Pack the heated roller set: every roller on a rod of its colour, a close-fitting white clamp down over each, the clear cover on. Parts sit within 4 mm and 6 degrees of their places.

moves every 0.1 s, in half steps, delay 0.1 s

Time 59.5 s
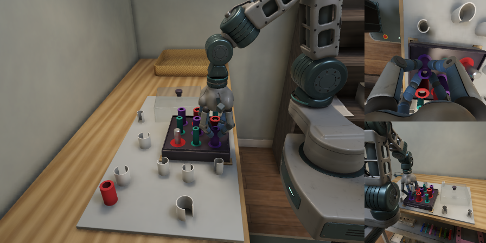C531 R523610416500600501431499572025t500478657i521500657m500521658r477500657e581500415

R500496500t500496500i504500500m500504500r496500500
R500476500t500490500i511500500m500512500r489500500
R496452498t500487500i514500500m500515499r486500500
R481436487t500491500m500511499r490500500
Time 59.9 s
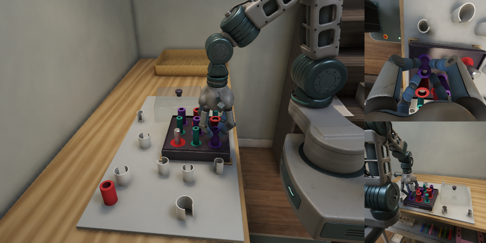C531 R524608416500600501431499572035t500472657i526500658m500526658r473500657e582500415

R459436474
R432460461t500499500i502500500m500502500r499500500
R412486450e424512491
R404506444e407518484
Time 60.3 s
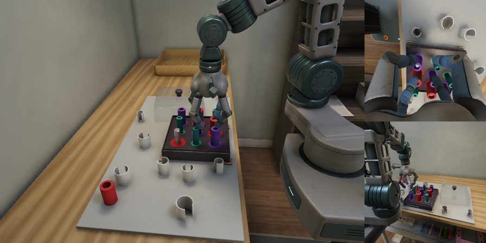C531 R516596411499600501431499572054t500463657i537500658m500537657r463500657e581499414

R404512442e407522480
R404514444
R404516444
R404518444498500502500
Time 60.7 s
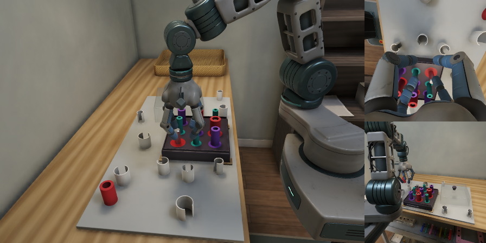C531 R496598399501600501431500572055t500463657i537500658m500537657r463500657e561504410

R404520444
R406520446
R406522446
R406524446
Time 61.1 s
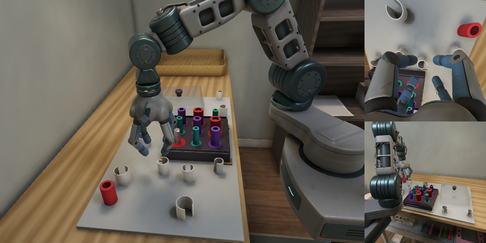C531 R476602387501600500431500572055t500463657i537500658m500537657r463500657e541510403

R406526446
R408528446e418554458
R410530448
R430530461
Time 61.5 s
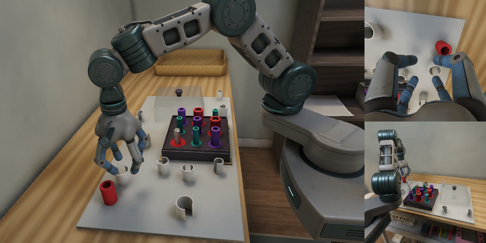C531 R456607375501600500431500572055t500463657i537500658m500537657r463500657e522520394

R451526472
R475514487
hold
hold
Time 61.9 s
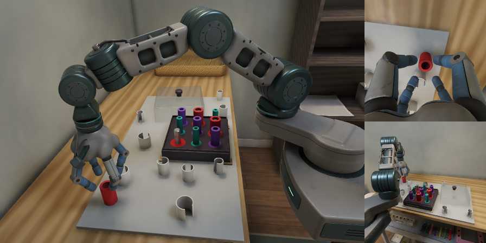C531 R445612368500600500431500572055t500463657i537500658m500537657r463500657e512527387

hold
R500500500
R500510500t500505500i495500500m500495500r505500500
R500524500
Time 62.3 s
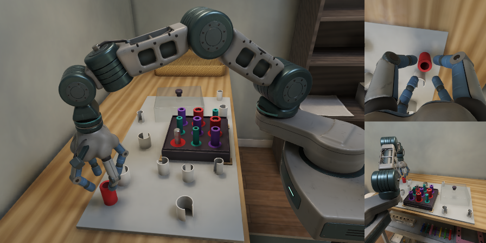C531 R445612368500600500431500572055t500463657i537500658m500537657r463500657e512527388

R500534500t500505500i494500500m500495500r505500500
R500534500t500505500i494500500m500495500r505500500
R502526500t500505500i495500500m500495500r505500500
R500512500t500505500i495500500m500495500r505500500
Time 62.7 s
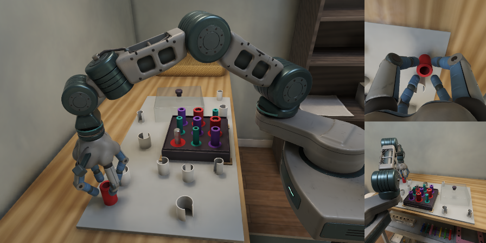C531 R445618368500600500431500572043t500469657i531500658m500532657r468500657e511529387

Rt500505500i495500500m500495500r505500500
Rt500505500i494500500m500495500r505500500
Rt500501500i498500500m500499500r501500500
Rt500504498i494500497m500495498r505500498
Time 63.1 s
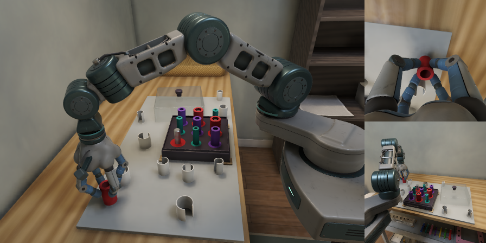C531 R445620368500600500431500572034t500474658i526500659m500527658r473500658e511530387

R502488502t500507496i489500494m500490495r510500495
R502462502t500509496i487500494m500487494r513500494
R515440517t500508497
R538432540
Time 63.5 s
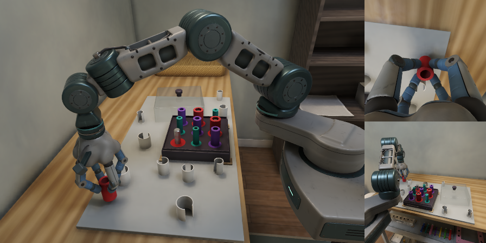C531 R446615368499600500431500572032t500475657i525500657m500526657r474500657e512528387

R557434563r511500495
R567440571m500489495
R571448573e574460551
R573454575
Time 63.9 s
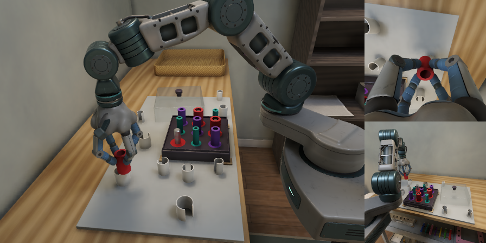C531 R457602381499600500431499572032t500475657i525500657m500526657r474500657e524518396

R573458579
R573462577
R573468577
R575472581
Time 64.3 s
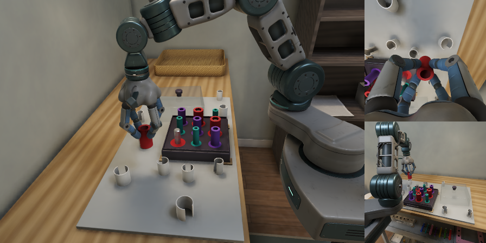C531 R472593398499600500431499572032t500475657i525500657m500526657r474500657e540510406

R577480583
R577492581
R565508567
R544526546
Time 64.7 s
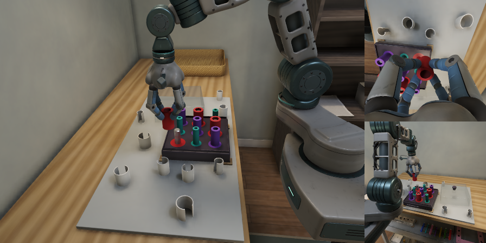C531 R488590415499600500431499572032t500475657i525500657m500526657r474500657e556505414

R521528525
R508516508
hold
R500500500
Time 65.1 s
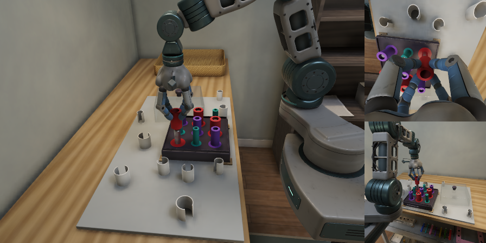C531 R492594420500600500431500572032t500475657i525500657m500526657r474500657e561504416

hold
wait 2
R500512498502500500500
R500528496
R500544496502500500500
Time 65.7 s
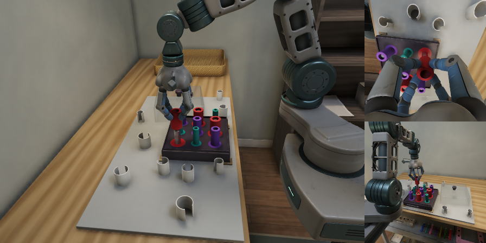C531 R492595420500600500431499572032t500475657i525500657m500526657r474500657e560504416

R500552498
R500550500e484518503
R500542500
R502528500
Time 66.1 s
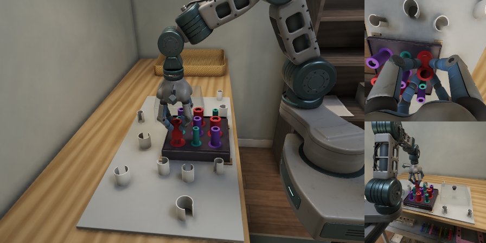C531 R492605420500600501431499572032t500475657i525500657m500526657r474500657e557507416

R500518500
R500508500
hold
hold
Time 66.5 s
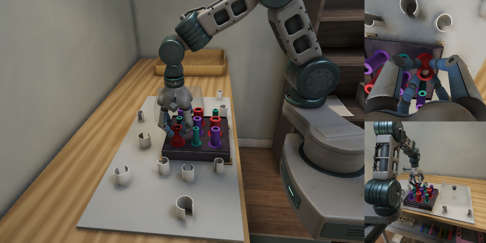C531 R492610420500600501431499572032t500475657i525500657m500526657r474500657e555508416

hold
R500500500t500504499i494500498m500494498r506500498
R500502500t500499500i499500500m500499500r499500500
Rt500498500i502500500m500502500r498500500
R500496500t500496500i504500500m500504500r496500500
R500478500t500489500i511500500m500511500r490500500
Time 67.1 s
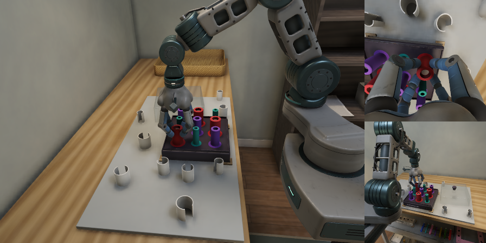C531 R492610420500600501431499572035t500473658i526500658m500527657r472500657e555508416

R496458502500502500500t500487500i514500500m500513500r487500500
R478442509500504500500i511500500m500510500r491500500
R457442516500506500500m500505500r495500500
R433468523500506500500t500499500i502500500
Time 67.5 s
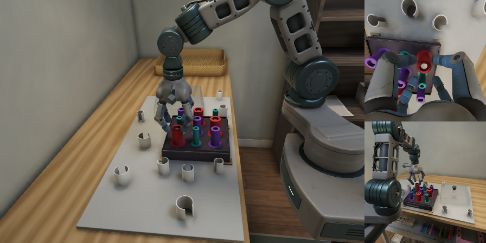C531 R491602420499600501432499573059t500461658i539500658m500539657r461500657e557507416

R421500529498506500500
R419530531498508498500
R425546531500508500500
R431558527502506502500
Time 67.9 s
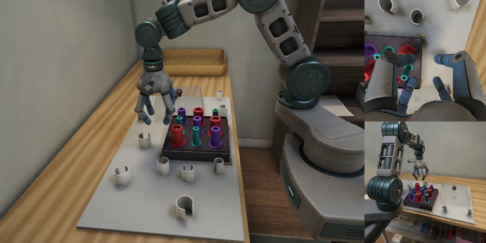C531 R476600426501600500436500577062t500460658i541500658m500540657r460500657e543512418

R439564523500506502500
R457560516500506502500
R478548509e474534507
R492526504
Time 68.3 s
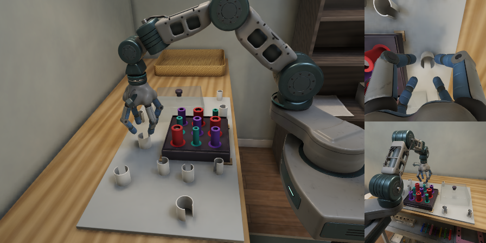C531 R463613430501600500439501580062t500460658i541500658m500540657r460500657e529521420

R498510500
R500502498500500500500
hold
hold
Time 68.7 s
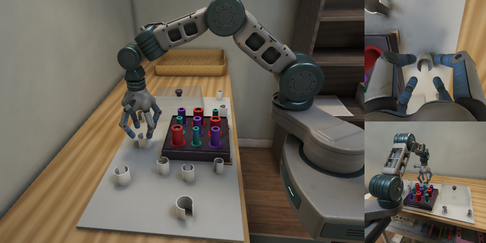C531 R462616431500600500440500580062t500460658i541500658m500540657r460500657e528523420

R500514500t500505500i494500500m500495500r505500500
R500530500
R500536500t500505500i494500500m500495500
R500528500t500505500i494500500m500495500r505500500
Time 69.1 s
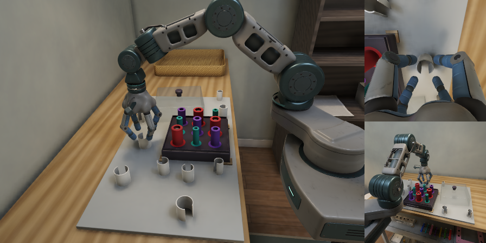C531 R462619431500600500440500580055t500463658i537500658m500537657r463500657e527525421

R500516500t500505500i494500500m500495500r505500500
Rt500505500i494500500m500495500r505500500
Rt500505500i494500500m500495500r505500500
Rt500505500i494500500m500495500r505500500
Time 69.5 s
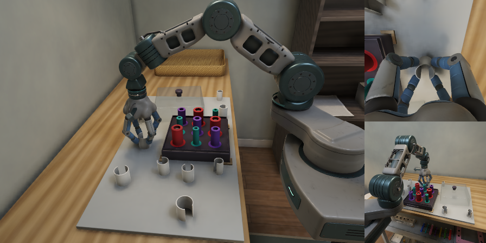C531 R462623431500600500440500580044t500469658i530500658m500532657r468500657e526526421

Rt500501500i498500499m500499500r501500500
R500496500t500503498i494500497m500495498r505500498
R504476500502502502500t500507497i489500495m500490496r510500496
R508450502504504502500t500509496i486500494m500487495r513500495
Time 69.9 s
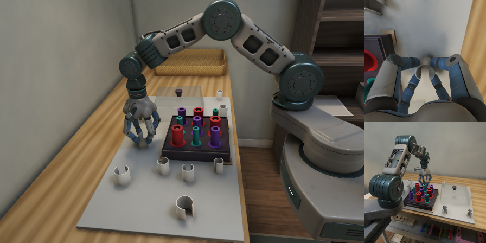C531 R462623431500600500440500580040t500471658i528500658m500530658r470500658e526526421

R526424505506506502500m500488495
R544410510508508502500
R563410517508510504500
R577422521508510504500
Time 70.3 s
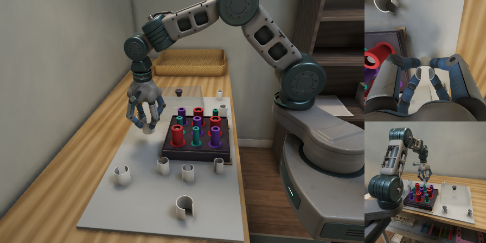C531 R468606432497600505444494583038t500472657i528500657m500529657r470500657e535517419

R589438526508508502500
R595450528510508502500
R601462528510510502500
R607474529508510502500
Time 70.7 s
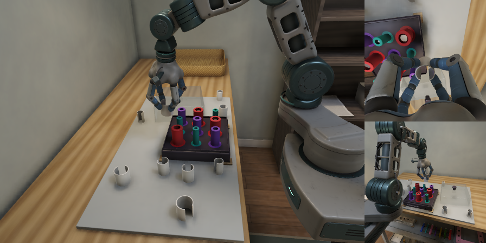C531 R487594438494599512450487585038t500472657i528500657m500529657r470500657e555506418

R609488531508510502500
R603502530508508502500
R579518521506506502500
R550526512504506500500
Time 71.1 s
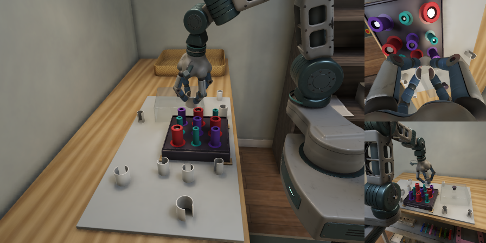C531 R509592445492598518456480588038t500472657i528500657m500529657r470500657e576501418

R524520507
hold
hold
hold
R498510498502500500500
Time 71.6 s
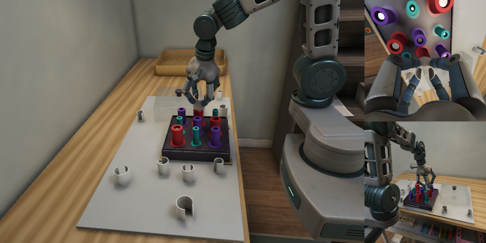C531 R513595446492598519458479588038t500472657i528500657m500529657r470500657e581500418

R496518496504500498500
R496514500
R496506506500500498500
R495508512488500495500e489514516
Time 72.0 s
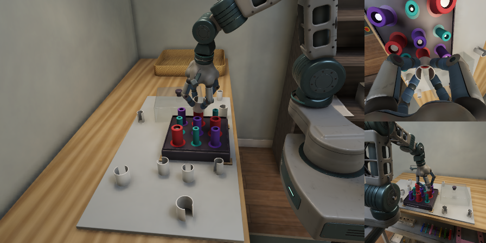C531 R513598446493598521457478588038t500472657i528500657m500529657r470500657e579500418

R495514512478500493500e479516525
R497526512474500491500
R494540510474500491500
R496552506
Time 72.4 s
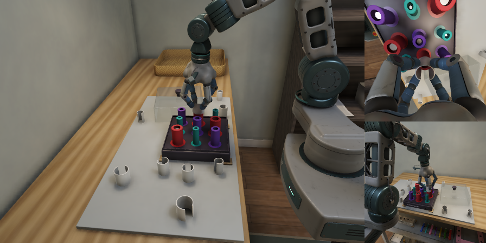C531 R512601448498600509457491590038t500472657i528500657m500529657r470500657e574503422

R500556502494500500500
R500544498
R500526500500500500500
R500512500
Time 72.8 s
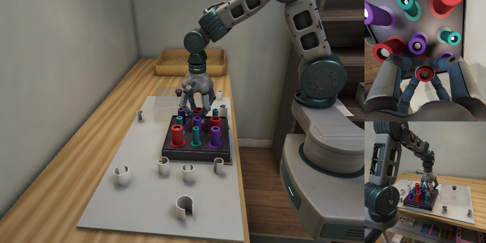C531 R512611449501600501457499590038t500472657i528500657m500529657r470500657e568506426

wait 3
Rt500503499i494500498m500494498r507500498
R500500500t500501500i499500500m500501500r499500500
Rt500498500i502500500m500502500r498500500
R500496500t500496500i504500500m500504500r496500500
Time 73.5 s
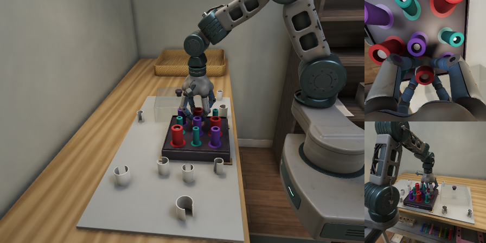C531 R512613449501600502457499590040t500471657i528500658m500530657r470500658e567507426

R500476500t500493500i508500500m500506500r494500500
R500450496m500505500r495500500
R497428480500496500500r497500500
R492422460500492500500
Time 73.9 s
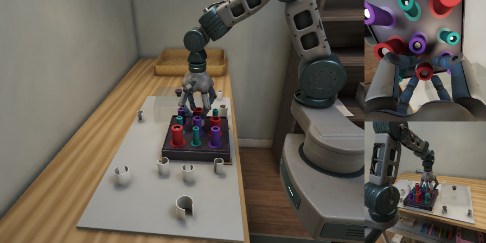C531 R512608448501600502457499590051t500465657i535500658m500535657r464500658e569505425

R485442429500488500500
R478472405498488500500
R476498395498488498500
R478512395498488498500
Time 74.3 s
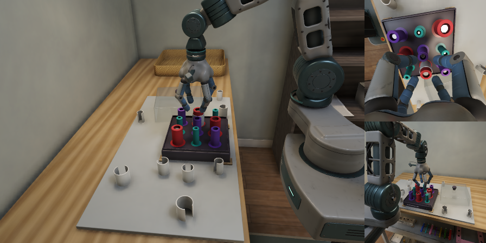C531 R509596435500600502450499587054t500464657i537500658m500536657r463500658e574502419

R478522395498488500500
R478530397498488502500e473510479
R478536399498488500500
R480542401498488500500
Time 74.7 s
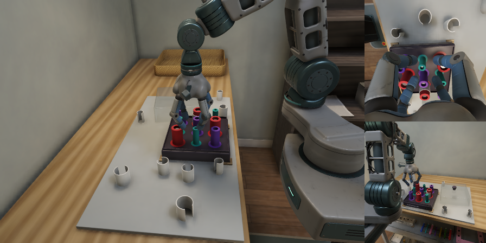C531 R505600412500600501443499582054t500464657i537500658m500536657r463500658e569502414

R478550403498488502500
R482554411498488502500
R489550435498490500500
R492544460500492500500
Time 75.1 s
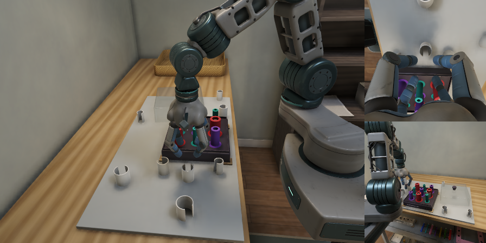C531 R501610392500600501436500577054t500464657i537500658m500536657r463500658e559505407

R495528482
hold
hold
hold
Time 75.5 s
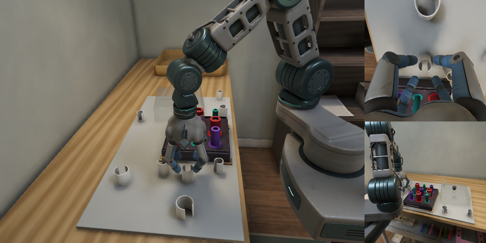C531 R500617387500600501433500574054t500464657i537500658m500536657r463500658e554507404

hold
R500514500t500505500i494500500m500495500r506500500
R500528500
R500534500t500505500i494500500m500495500
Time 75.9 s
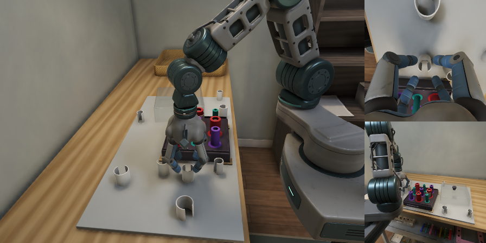C531 R500617387500600501433500574052t500465657i536500658m500536657r464500658e554507404

R500530500t500505500i494500500m500495500r506500500
R500516500t500505500i494500500m500495500r505500500
R500506500t500505500i494500500m500495500r506500500
Rt500505500i494500500m500495500r506500500
